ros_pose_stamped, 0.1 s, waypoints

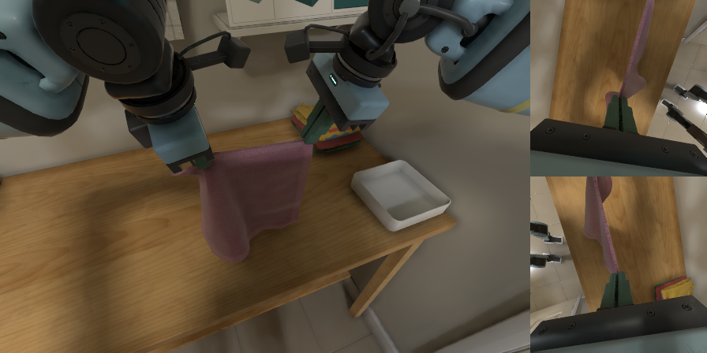R 526 -74 285, 21 31 -93, 90 32 31, 2. L 465 92 287, 35 -6 -93, -87 -38 -31, 2. Base. Head 0 45. Camera 192 0 521, 71 0 -71, 0 -100 0
right_pose: {position: {x: 0.5256, y: -0.0739, z: 0.2851}, orientation: {x: 0.552, y: 0.812, z: 0.189, w: 0.001}}
right_gripper: {position: 0.0023}
left_pose: {position: {x: 0.4653, y: 0.0919, z: 0.2872}, orientation: {x: -0.813, y: 0.553, z: -0.165, w: 0.077}}
left_gripper: {position: 0.0025}
base: {forward: 0.0000, left: 0.0000, turn_left: 0.000}
head: {pan: -0.001, tilt: 0.784}

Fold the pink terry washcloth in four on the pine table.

right_pose: {position: {x: 0.5257, y: -0.0737, z: 0.2848}, orientation: {x: 0.554, y: 0.810, z: 0.192, w: 0.003}}
right_gripper: {position: 0.0019}
left_pose: {position: {x: 0.4653, y: 0.0927, z: 0.2871}, orientation: {x: -0.814, y: 0.551, z: -0.168, w: 0.079}}
left_gripper: {position: 0.0006}
base: {forward: -0.0003, left: -0.0004, turn_left: -0.001}
head: {pan: -0.001, tilt: 0.770}
